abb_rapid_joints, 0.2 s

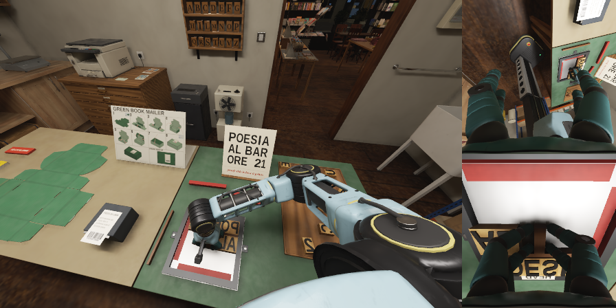R joints 52 28 -89 112 52 -87 29, 324 -40 26, 0 0 -100, 56 83 0, 19, tips 19 -16 131, 19 20 131, -19 19 131, -19 -17 131. L joints 95 119 -71 117 -57 110 -36, 245 434 349, 0 -39 -92, 72 -64 27, 112, tips 19 66 131, 19 -66 131, -19 -66 131, -19 66 131. Torso joints 800. Base. Camera 126 -32 654, 65 -30 -70, -42 -91 0
T_ROB_R: MoveAbsJ [52.1,27.9,-89.3,111.6,52.5,-86.9,28.8], vmax, fine, tool0;
T_ROB_R: g_MoveTo 19.2;
T_ROB_R: Set_thumb [18.6,-15.6,131.0];
T_ROB_R: Set_index [18.6,19.9,131.2];
T_ROB_R: Set_middle [-18.6,18.6,131.1];
T_ROB_R: Set_ring [-18.6,-16.8,130.9];
T_ROB_L: MoveAbsJ [94.5,118.6,-71.1,117.2,-56.7,109.6,-35.5], vmax, fine, tool0;
T_ROB_L: g_MoveTo 111.7;
T_ROB_L: Set_thumb [18.6,66.1,131.0];
T_ROB_L: Set_index [18.6,-66.1,131.0];
T_ROB_L: Set_middle [-18.6,-66.1,131.0];
T_ROB_L: Set_ring [-18.6,66.1,131.0];
Set_torso [799.7];
Set_base [0.0,0.0,0.0];

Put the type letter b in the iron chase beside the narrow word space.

T_ROB_R: MoveAbsJ [53.7,21.9,-88.9,104.4,58.0,-93.4,28.0], vmax, fine, tool0;
T_ROB_R: g_MoveTo 24.6;
T_ROB_R: Set_thumb [18.6,-20.2,131.0];
T_ROB_R: Set_index [18.6,19.9,130.2];
T_ROB_R: Set_middle [-18.6,19.6,131.1];
T_ROB_R: Set_ring [-18.6,-19.4,130.9];
T_ROB_L: MoveAbsJ [94.5,118.6,-71.2,117.1,-56.7,109.6,-35.6], vmax, fine, tool0;
Set_base [-0.1,0.3,0.0];
